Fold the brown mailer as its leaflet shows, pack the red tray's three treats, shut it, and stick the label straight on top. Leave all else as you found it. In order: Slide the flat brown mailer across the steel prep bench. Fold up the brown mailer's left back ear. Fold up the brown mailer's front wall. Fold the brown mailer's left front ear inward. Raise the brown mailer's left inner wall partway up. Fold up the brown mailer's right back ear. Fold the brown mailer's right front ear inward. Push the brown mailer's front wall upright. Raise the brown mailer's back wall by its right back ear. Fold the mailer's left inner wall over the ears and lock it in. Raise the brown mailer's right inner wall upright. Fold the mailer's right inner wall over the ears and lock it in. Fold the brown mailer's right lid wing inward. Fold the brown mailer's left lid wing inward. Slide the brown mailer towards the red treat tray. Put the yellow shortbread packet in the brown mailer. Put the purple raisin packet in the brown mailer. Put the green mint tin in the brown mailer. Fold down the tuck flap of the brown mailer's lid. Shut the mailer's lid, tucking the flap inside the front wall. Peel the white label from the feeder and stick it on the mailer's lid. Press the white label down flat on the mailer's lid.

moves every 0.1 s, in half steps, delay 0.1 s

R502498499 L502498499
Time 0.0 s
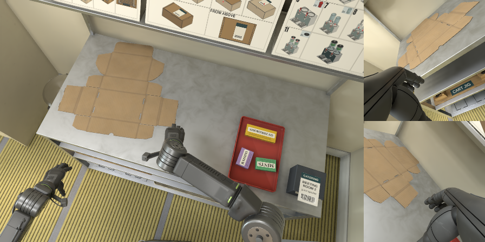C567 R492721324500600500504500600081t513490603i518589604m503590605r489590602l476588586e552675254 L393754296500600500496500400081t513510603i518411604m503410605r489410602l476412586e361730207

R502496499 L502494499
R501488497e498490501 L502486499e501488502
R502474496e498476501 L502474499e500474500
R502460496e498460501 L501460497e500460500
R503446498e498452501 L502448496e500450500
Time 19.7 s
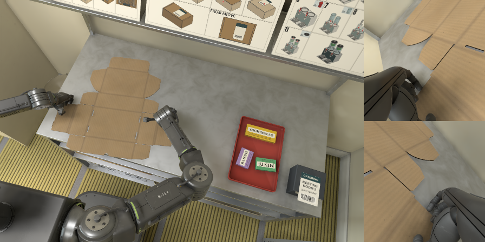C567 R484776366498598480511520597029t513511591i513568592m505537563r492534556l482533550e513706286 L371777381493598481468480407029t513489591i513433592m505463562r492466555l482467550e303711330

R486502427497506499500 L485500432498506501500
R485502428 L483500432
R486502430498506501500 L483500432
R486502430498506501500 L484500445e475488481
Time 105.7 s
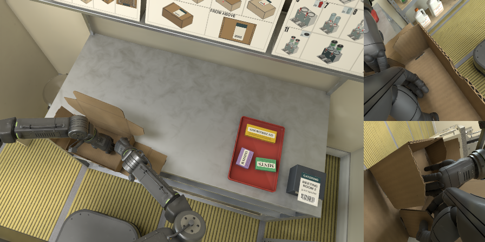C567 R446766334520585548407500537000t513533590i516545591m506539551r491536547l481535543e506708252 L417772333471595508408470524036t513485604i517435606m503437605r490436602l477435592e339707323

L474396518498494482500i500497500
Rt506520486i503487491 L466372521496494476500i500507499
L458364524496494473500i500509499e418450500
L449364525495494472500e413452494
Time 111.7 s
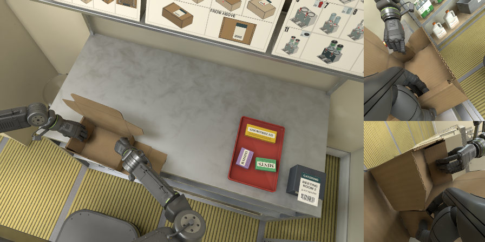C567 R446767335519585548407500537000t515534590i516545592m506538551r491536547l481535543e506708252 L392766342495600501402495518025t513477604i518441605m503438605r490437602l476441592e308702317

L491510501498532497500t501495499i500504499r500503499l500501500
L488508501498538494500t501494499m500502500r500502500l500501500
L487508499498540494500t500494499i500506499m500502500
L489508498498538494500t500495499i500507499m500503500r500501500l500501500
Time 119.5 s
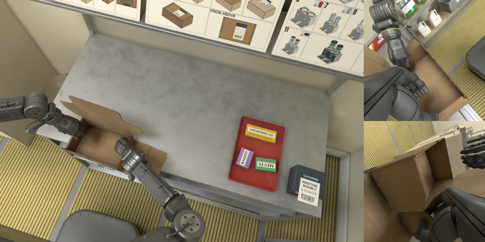C567 R446767335519586548407500537000t515533590i516546592m506539551r491536547l481535543e506708252 L396745339476597507407475528035t513484605i518437605m503437605r489436602l477435591e316688323

Rt500498500i499503500 L558614485
Rt500495500i499506500m500500502r500500501l500500501 L531622489
R500496500t500488500i499510500m500498507r500498503l500499503 L517616493
R502456496t499485500i498514500m500498508r500498506 L508590494
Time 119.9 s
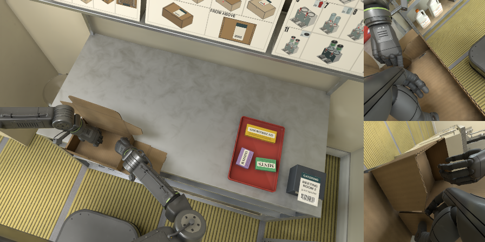C567 R446767335519586548407500537002t515530591i515549592m506539551r491536547l481535543e506708252 L408761336469595507408468523035t513484605i518437605m503437605r489436602l477435591e330695325

R504416492500502500500t500495500i500501500m499499508r500499503l501499504 L504566495502500499500
R509412484498512508500t500499500i500502500m499500506r500500502 L499538496
R514436478497526517500t499496500i499505500m500500504r500500502l500500502
R520466472497536524500t498492500i499511500l500500501 Li500497501m501498501
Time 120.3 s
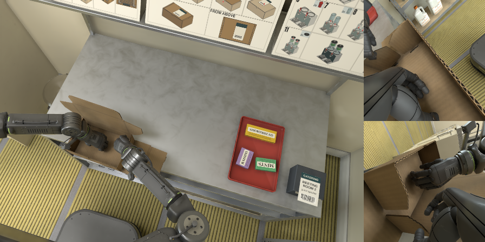C567 R447758334519586547408499539015t514519591i514557592m505537560r491535552l482533547e508704251 L410773336470595508408469523033t513484605i518439604m503438604r489436602l477435591e333701324

R523482470496540527500r500500502l500500501 Li500496502
R525488466498542528500l501500501 Li500494502m501496502
R526490463498542528500i500501499r500500501 Li500493502
R526490463496542527500l500500501 Li500492502m500495502
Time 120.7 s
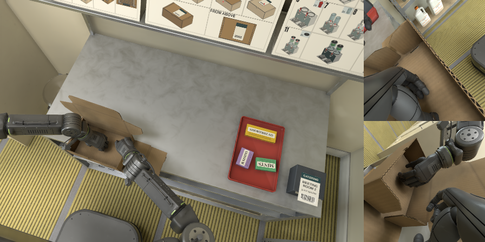C567 R451753328516589542419488557028t512512591i513568592m505537562r491534554l482533549e511705243 L410773335471595508408470523032t513485605i517441604m504440604r489436602l477435591e333701324

R527492462496542527500r500499501 Li500491502m500494502
R527492462496544527500t501499500
R527492462496544527500 Li501490502m500494502
R527490462498542528500 Li501489502m500493502
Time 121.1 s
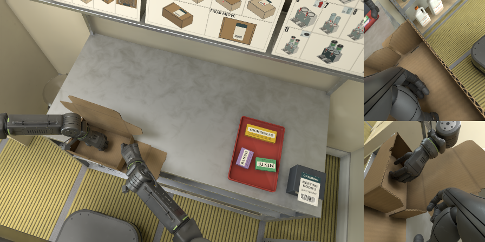C567 R455752322511592537438478575028t513511591i513568591m505537562r491534555l481533549e513705233 L410773335471595508407470523032t513485605i517441605m504439605r489436602l477435591e333701324

R527492462498542528500 Li501488502
R527492462496542527500l501499500
R527492462496542527500 Li500487501m499493501
R527492462495542528500 Li501486501m499492501
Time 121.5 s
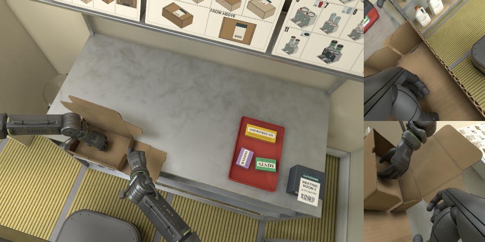C567 R460750316505594533462471588029t513511591i513568591m505537562r491534555l482533550e514704224 L410773335471595508407470523033t513485605i518440605m504438605r489436602l477435591e333701324

R527492465496540527500
R517494476498530518500 Li501485501
L494516499
Li501484501
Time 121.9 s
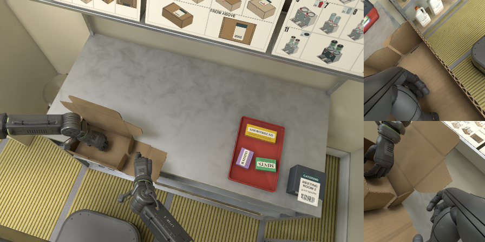C567 R464749310498595531487469594029t513511591i513568591m505537562r491533555l482533550e515701217 L410773335471595508407470523034t513485605i518440605m503437605r489436602l477435591e333701324

hold
Li501483501
Li501483500
R504506495505506504500 Li501482500
R510518490511518509500 Li501481500m500493502
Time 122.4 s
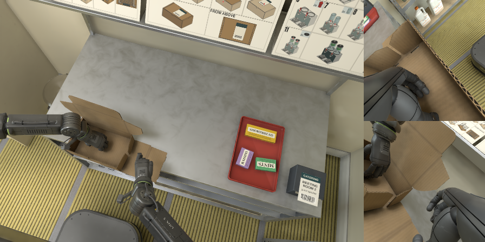C567 R464749309498595531490469595029t513511591i513568591m505537562r491533555l482533550e515701217 L410773336471595508407470523034t513485605i518439605m503436605r489436602l477435591e333701324

R516530484519530514500
R519538482524536517500
R520540479527538518500e489526473 Li501480501m499494503
R520540479527538518500 Li501480500
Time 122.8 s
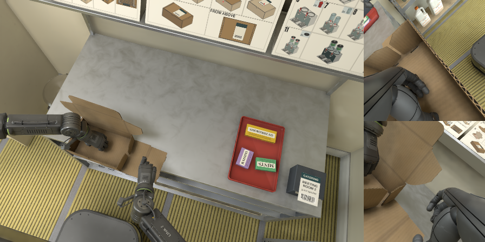C567 R467754307496591541508459591029t513511591i513568591m505537562r491533555l482533550e514703213 L410773336471595508407470523034t513485605i518439605m504436605r489436602l477435591e333701324

R520540479527540518500
R518540480527540518500 Li501479500
R518540480528540517500
R519540482528540517500
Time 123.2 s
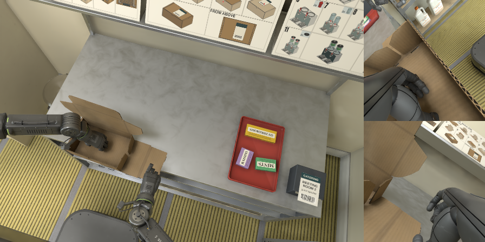C567 R470760304498584555532449580029t513511591i513568591m505537562r491533555l482533550e512708209 L410772336471595508407470523035t513485605i518438605m503436605r489436602l477435591e333701324

R518542483527540518500 Li501479499
R516546484527538518500
R513556487522530514500 Li500478499m500495502
R510570490
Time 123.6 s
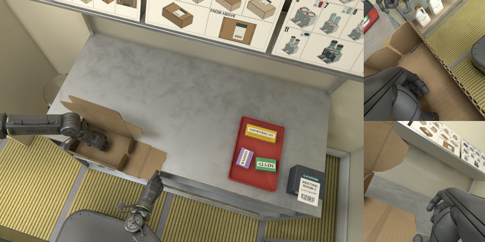C567 R474767302503574567553442562029t513511591i513568591m505537562r491533555l482533550e506718206 L410772336471595508407470523035t513485605i518437605m503436605r489436602l477435591e333701324

R509572503
R510560522
R514540541e485528527
R518520555
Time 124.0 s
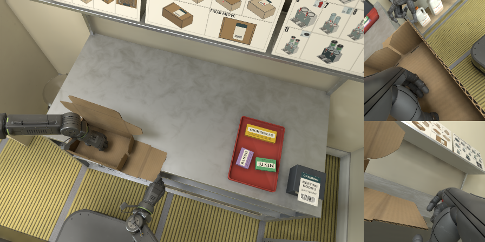C567 R475777303505571570557441556029t513511591i513568591m505537562r491533555l482533550e501726205 L410772336471595508407470523035t513485605i518437605m503436605r489436602l477435591e333701324

R519508552
hold
hold
R502500506 Lm500496502
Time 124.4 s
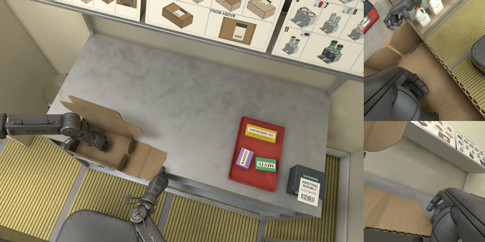C567 R478779310505571570557441556029t513511591i513568591m505537562r491533555l482533550e500729210 L410772336471595508407470523035t513485605i518437605m503436605r489436602l477435591e333701324

R501500504500502500500t499500499
hold
hold
R498476501m500499501
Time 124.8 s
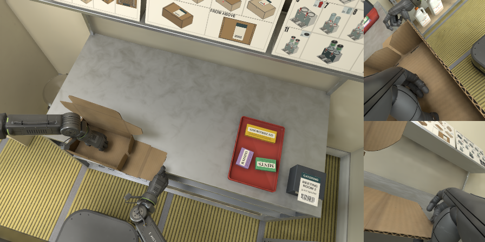C567 R478779311505571570558441556029t513511590i513568591m505537562r491533555l482533550e499730210 L410772336471595508407470523035t513485605i518437605m503436605r489436602l477435591e333701324

R497452502 Li500478500
R492432503
R487426506m499500500 Li500478499m500496501
R481424508t501500500
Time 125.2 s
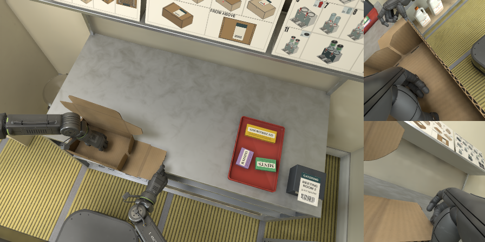C567 R477772311506571570558441556029t512511590i513568591m505536563r491533555l482533550e501727210 L410772336471595508407470523035t513485605i518437606m503436606r489436602l477435591e333701324

R476424511e515482511
R467428513e510490518
R460432515 Lm500497501
R454436517t501501500m501500500
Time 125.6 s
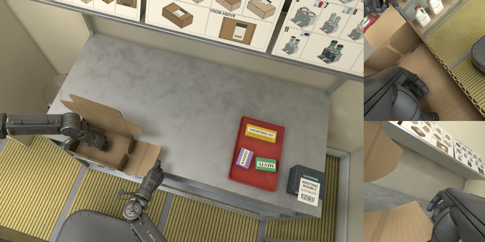C567 R473760313506571570558441556029t513511590i513568591m504536563r491533555l482533550e503725211 L410772336471595508407470523036t513485605i518437605m503436606r489436602l477435591e333701324

R449440518
R443446519
R440452522e458552527
R434458523e440570522
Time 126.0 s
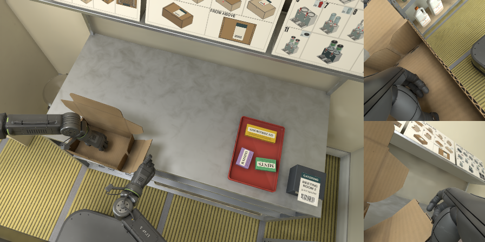C567 R465750315506571570558441556028t513512590i513568591m505536563r491533555l482533550e502728215 L410772336471595508407470523035t513485605i518437605m503436606r489436602l477435591e333701324

R431464523t501499500e420580518
R429472524e406584515
R429480524e394582514 Lm501498500
R428490525e385576513
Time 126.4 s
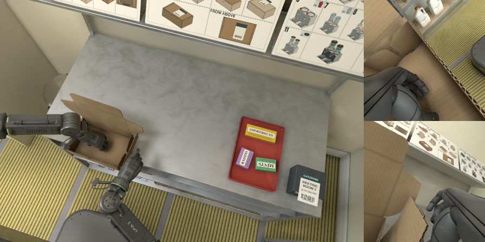C567 R454744319505571570558441556028t513511590i513568591m505536563r491533555l482533550e490740219 L410772336471595508407470523035t513485605i518437605m503436606r489436602l477435591e333701324

R426500524e379568507
R429514524e386554503 Li501477499
R433530522e406538504
R445546518t502499500
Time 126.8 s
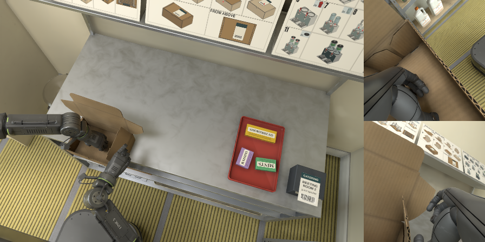C567 R443745323506571570558441556028t512511590i513568591m505536563r491533555l482533550e471751221 L410772336471595507407470523036t513485605i518437605m504436605r489436602l477435591e333701324

R457556515 Lm499499501
R472546509
R486528505t503498500 Lm499500501
hold
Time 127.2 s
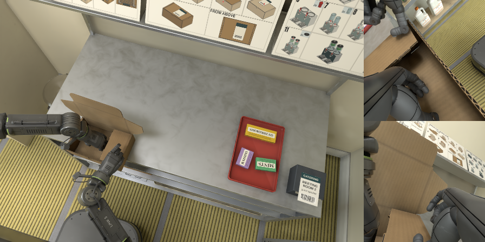C567 R436752326506571570558441556028t514511591i513568591m505536563r491533555l482533550e462754221 L410772336471595507407470523036t513485605i518437605m504436605r489436602l477435591e333701324

hold
Rt500499500
R504498499
R520478494t499499500
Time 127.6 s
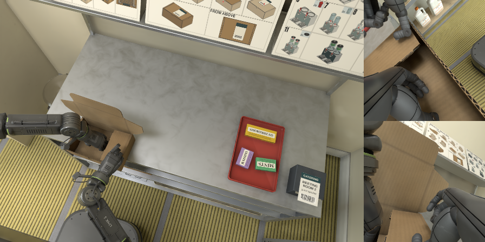C567 R436753326505571570558441556029t515511591i513568591m505536563r491533555l482533550e462754221 L410772336471595507407470523035t513485605i518437605m503436606r489436602l477435591e333701324

R543458485 Lm500499500
R574454476t498499499 Lm500500499
R598464467e587464460 Lm500500499
R618486460
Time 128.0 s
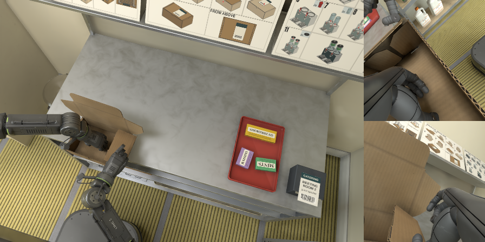C567 R443747323505571570558441556029t514511591i513568591m505536563r491533555l482533550e466753219 L410772336471596507407470523035t513485605i518437605m503436605r489436602l477435591e333701324

R628508456t499499500 Lm500500501
R629530455 Lm500500501
R622540458t499500500e582426422
R586532470500500500500t500501500e556444447
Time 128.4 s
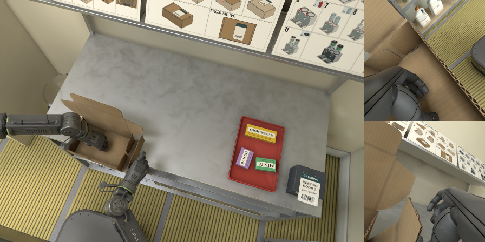C567 R463749316505571570558441556029t513510591i513568591m505536563r491533555l482533550e482744208 L410772336471595507407470523035t513485605i518437605m503436605r489436602l477435591e333701324

R548518484
hold
hold
Lm500501500
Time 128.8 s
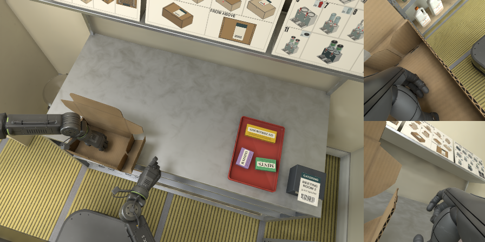C567 R472752313505571570558441556028t513511591i513568591m505536563r491533555l482533550e490737201 L410772336471595507407470523035t513485605i518437605m503436605r489436602l477435591e333701324

hold
R503498498495494496500
R508494494487482492500
R515490490479472487500 Lm500499500
R518488488474464484500
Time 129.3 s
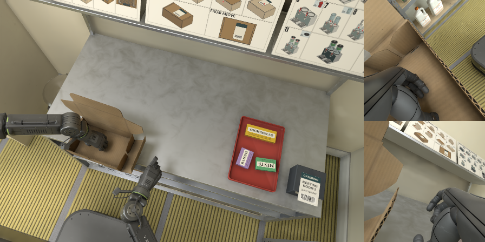C567 R472752312503574567553442561028t513511591i513568591m505536563r491533555l482533550e492734201 L410772336471595507407470523035t513485605i518437605m503437605r489436602l477435591e333701324

R520488486473462482500
R517488486472462483500
R517488486472462483500
R517486486472462483500
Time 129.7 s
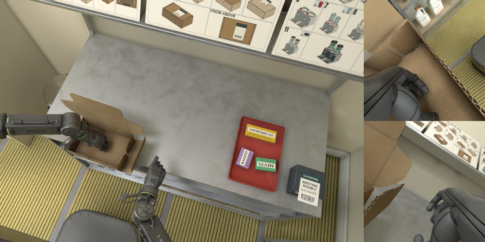C567 R475750310498583556533448579028t513511591i513568591m505536563r491533555l482533550e505718202 L410772336471595507407470523035t513485605i518437605m503437605r489436602l477435591e333701324

R517488486472462483500
R517488489472462483500
R513490491472462483500
R510492493472462483500 Li501476499
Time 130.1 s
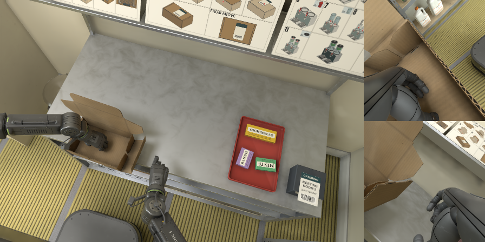C567 R478749307496591541510460591028t513511591i513568591m505536563r491533555l482533550e514700205 L410772336471595507407470523035t513485605i518437605m503437605r489436602l477435591e333701324

R507496495478460486500t500496502i499504503
R502498499487456492500t501496502
R500502500496454498500
R499502503504452502500i500501500
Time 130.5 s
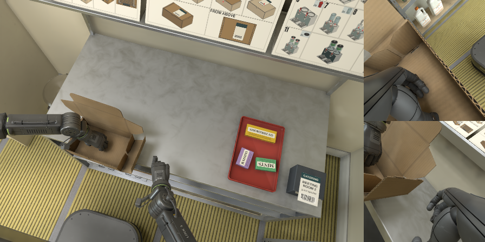C567 R479748306495596529485471594034t513508592i512571594m505536563r491533555l482533550e516691208 L410772336471595507407470523035t513485605i518437605m503436605r489436602l477435591e333701324

R498504504508452504500
R498504508511454505500t499500500
R495506511512456507500
R493506515512456507500 Li500476498
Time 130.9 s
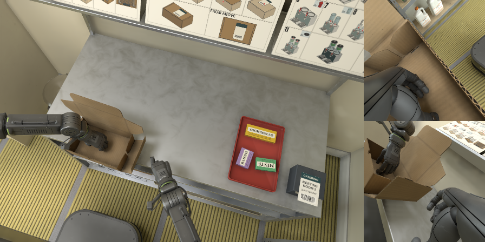C567 R478749307486595529461467586034t513507593i512572594m505536563r491533555l482533550e517689208 L410772336471595507407470523035t513485605i518437605m503436605r489436602l477435591e333701324

R490508514510454508500
R487506513513452508500
R486506515513450508500
R487508513513450508500
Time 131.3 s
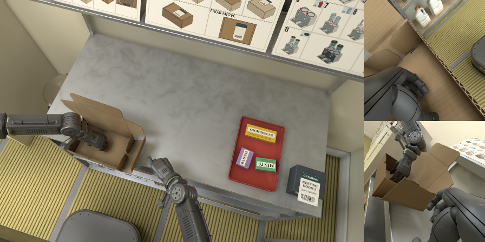C567 R477751309475592529442461572034t513507593i512572594m505536563r491533555l482533550e516696211 L410772336471595507407470523035t513485605i518437605m503437605r489436602l477435591e333701324

R489508512510454508500
R491506508506468505500
hold
Li501476499
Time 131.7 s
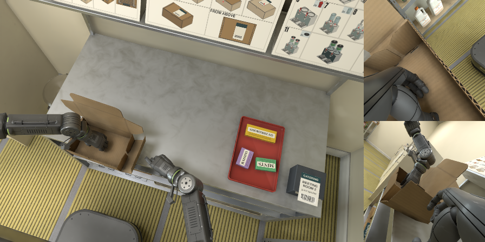C567 R475752311464589527429455554034t513507593i512572594m505536563r491533555l482533550e513707216 L410772336471595507407470523035t513485605i518437605m503437605r489436602l477435591e333701324

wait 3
Li501477499
hold
Rt501498504i500503505m500500505r500500502l500500501
Rt501493509i502509510m499504521r500499513l501497506
Rt501487510i503514509m498525537r498515538l500503527
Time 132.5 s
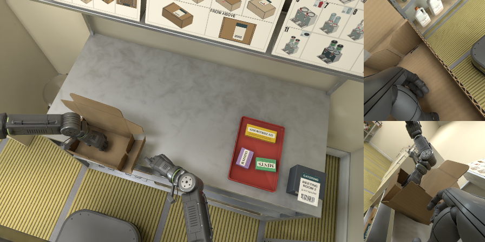C567 R475752311464589527428455553035t513507594i512573595m505536564r491533556l482533550e513708217 L410772336471595507407470523035t513485605i518437605m503437605r489436602l477435591e333701324

Rt499485506i504510505m497544534r497541544l497527539
Rt500490502i504504502m498542520r498553529l493553528 Li501478500
Rt499496500i502501501m501524505r500541508l494550508
Rt500499500i501502500m501515500
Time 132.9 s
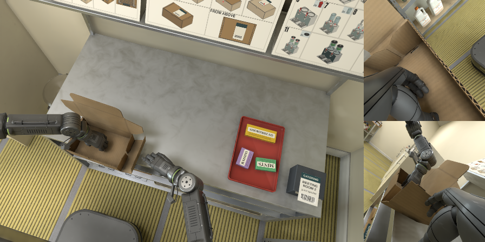C567 R475752311464589527428455553078t513490603i517587604m502575605r489569603l478557591e513708217 L410772336471595507407470523035t513485605i518437605m503437605r489436602l477435591e333701324

Rr500508499l500511496
R492506503t500504501i500495500m500495499r500497500l501491504
R468520510500502500500t500509501i500489501m500489500r500489500l501493504 Li500477499
R447530514t500511501i500486501m500489500l500491504e492522517
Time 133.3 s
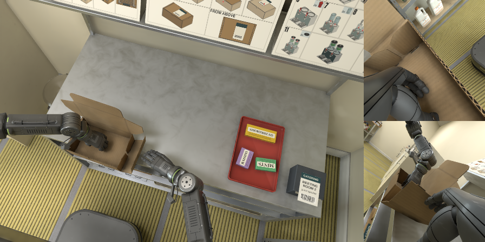C567 R475752311464589527428455553081t513491604i517587605m503587605r489588602l477584588e513708217 L410772336471595507407470523035t513485605i518437606m503436605r489436602l477435591e333701324

R441524516t500512500i500494500r500490499l500496501
R446510517503500501500t500504500i500496500m500495500r500496500l500497501
R446496520505498504500t500505500i500496500m500495500r500495500
R441492521507496507500t500505500i500497500m500499500l500499500 Li501477498
